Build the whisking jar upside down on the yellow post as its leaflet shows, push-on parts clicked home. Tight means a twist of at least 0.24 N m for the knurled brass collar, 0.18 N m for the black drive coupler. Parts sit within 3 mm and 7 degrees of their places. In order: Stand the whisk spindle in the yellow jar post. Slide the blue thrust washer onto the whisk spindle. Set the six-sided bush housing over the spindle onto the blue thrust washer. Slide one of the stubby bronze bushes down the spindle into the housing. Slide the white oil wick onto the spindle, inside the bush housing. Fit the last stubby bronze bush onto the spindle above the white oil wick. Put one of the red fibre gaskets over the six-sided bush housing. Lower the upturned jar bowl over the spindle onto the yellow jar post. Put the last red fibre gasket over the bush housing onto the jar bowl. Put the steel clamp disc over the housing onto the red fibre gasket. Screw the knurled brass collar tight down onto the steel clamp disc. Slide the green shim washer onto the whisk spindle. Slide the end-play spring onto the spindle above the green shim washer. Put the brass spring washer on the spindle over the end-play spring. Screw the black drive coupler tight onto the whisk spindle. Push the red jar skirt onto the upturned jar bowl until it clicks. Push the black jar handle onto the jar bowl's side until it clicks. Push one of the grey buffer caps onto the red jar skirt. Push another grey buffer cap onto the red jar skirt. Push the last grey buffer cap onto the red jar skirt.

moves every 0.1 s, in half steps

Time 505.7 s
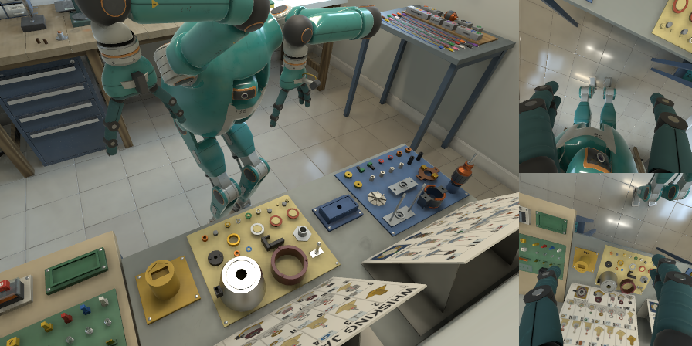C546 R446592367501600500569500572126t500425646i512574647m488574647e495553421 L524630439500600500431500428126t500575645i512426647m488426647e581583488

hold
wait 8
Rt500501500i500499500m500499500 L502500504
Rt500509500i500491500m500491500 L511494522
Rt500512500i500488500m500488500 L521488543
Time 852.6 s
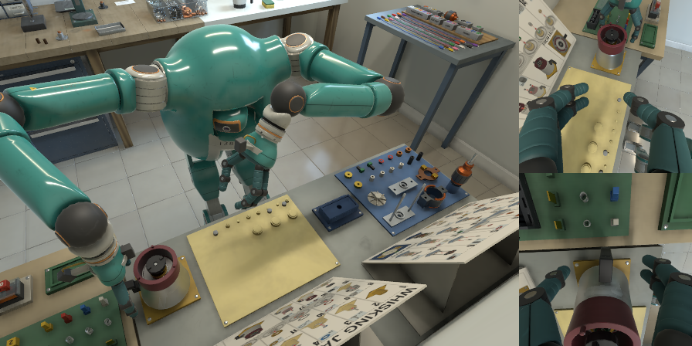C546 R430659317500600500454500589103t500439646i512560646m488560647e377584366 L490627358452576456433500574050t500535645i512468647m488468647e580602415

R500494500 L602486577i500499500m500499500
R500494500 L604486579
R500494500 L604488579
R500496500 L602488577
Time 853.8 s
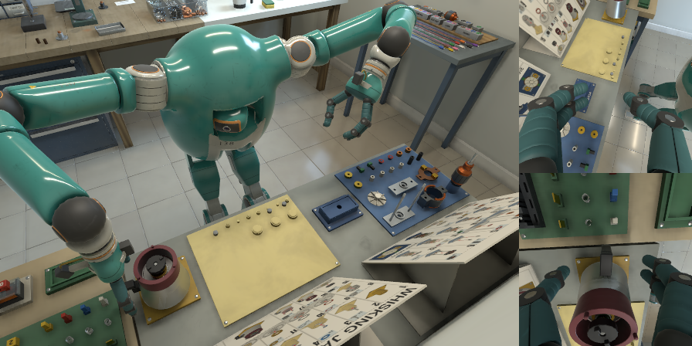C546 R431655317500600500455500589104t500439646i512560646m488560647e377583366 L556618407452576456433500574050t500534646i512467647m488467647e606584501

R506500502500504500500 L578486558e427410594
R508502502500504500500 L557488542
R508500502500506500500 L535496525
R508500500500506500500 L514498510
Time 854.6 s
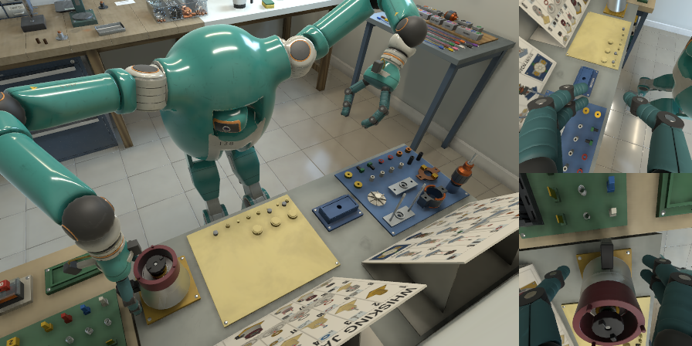C546 R435655318500600500461500592104t500439646i512560646m488560647e378583365 L566616415452576457433500574050t500534646i512467647m488467647e595571515

R528500511
R532500513
R532500513
R532500513
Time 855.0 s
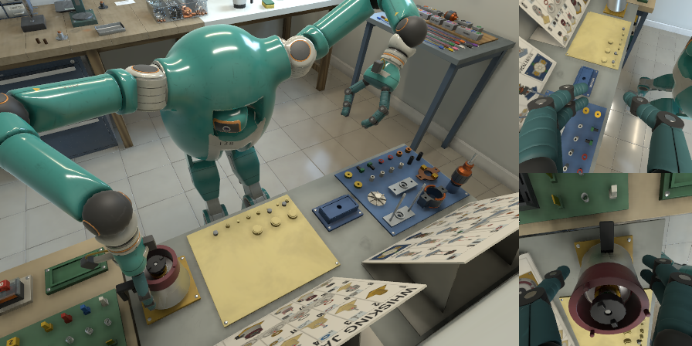C546 R441655321500600500461500592104t500439646i512560646m488560647e381583363 L566616415452576457433500574050t500534646i512467647m488467647e595571515

R532500515
R532500515e520492489
R522500509
R510500504
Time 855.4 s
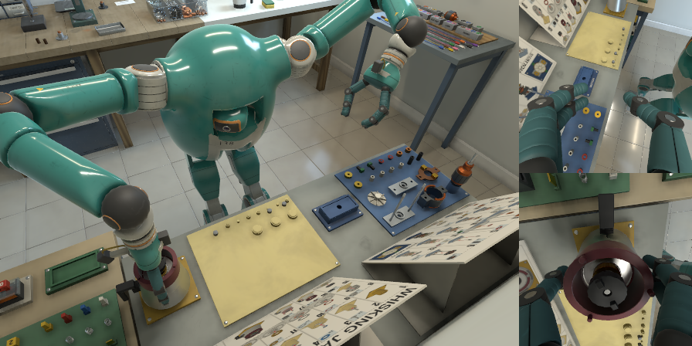C546 R447655323500600500461500592104t500439646i512560646m488560647e385582361 L567616415452576457433500574050t500534646i512467647m488467647e595570515

hold
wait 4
Rt500502500i500499500
R500500502t500508501i500495501m500495501
Rt500504500i500496500m500497500
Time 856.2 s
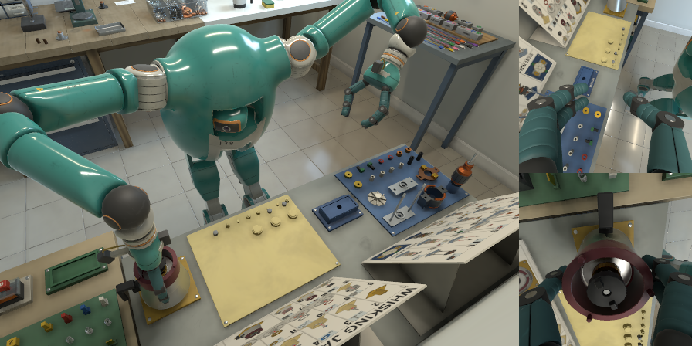C546 R447656324500600500461500592101t500441646i512559647m488559647e385582361 L566616415452576457433500574050t500534646i512467647m488467647e595571515

Rt500503500i500495500m500496500
Rt500501499i500496499m500497499
Ri500495500m500496500
Rt500502500i500499500m500496500
Rt500503500m500495500
Rt500504500m500500499
Rt500508501i500492501m500494501
Rt500523499i500480500m500481500
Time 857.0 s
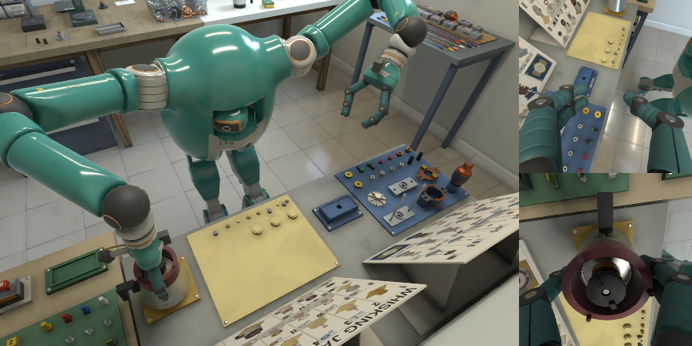C546 R447656324500600500461500592090t500446646i512554646m488554646e385582361 L566616415452576457433500574050t500534646i512467647m488467647e595571515

R500500500500500502500t500536495i500469498m500469498
Rt500539493i500467497m500468497
Rt500540492i500467496m500467496
hold
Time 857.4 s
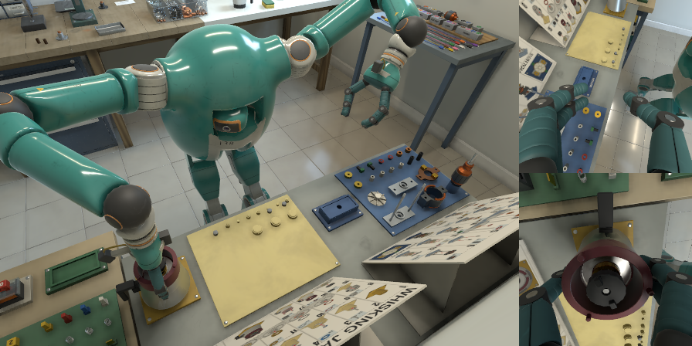C546 R447655324500600500461500592086t500448646i512552647m488552647e385582361 L566616415452576457433500574050t500534646i512467647m488467647e595571515

Rt500539493i500466496
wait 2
R500500498500498500500
R500500498500496500500
R500500500500494500500
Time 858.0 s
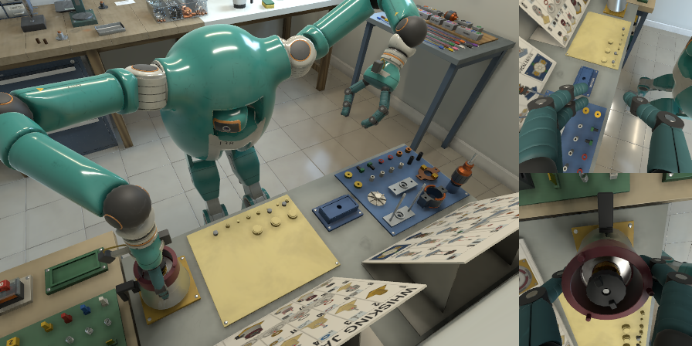C546 R447655324500600500459500591086t500448646i512552647m488552647e385582361 L566616415452576457433500574050t500534646i512467647m488467647e595571515

R500500500500492500500
R500502498500492500500
R500500498500492500500
R500500500500490500500
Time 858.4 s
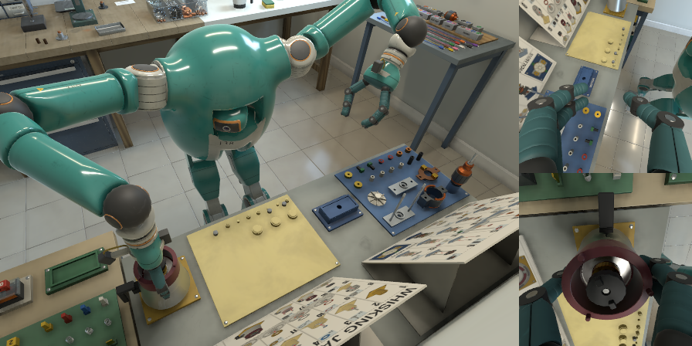C546 R447655324500600500455500590086t500448646i512552647m488552647e385582361 L566616415452576457433500574050t500534646i512467647m488467647e595571515

R500502498500490500500
R500500498500490500500
R500500500500488500500
hold
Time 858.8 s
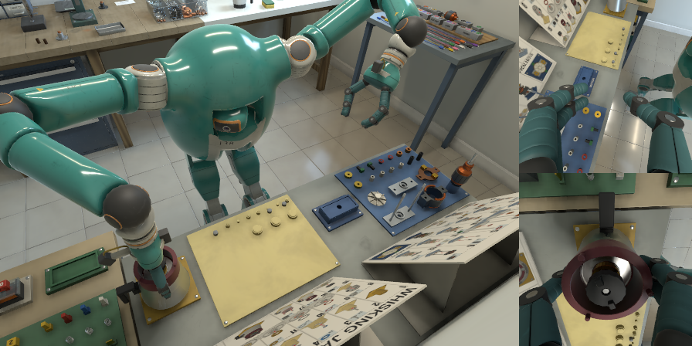C546 R447655324500600500453500588086t500448646i512552647m488552647e385582361 L566616415452576457433500574050t500534646i512467647m488467647e595571515

R500502498500490500500
R500502498500490500500
hold
R500500498500490500500
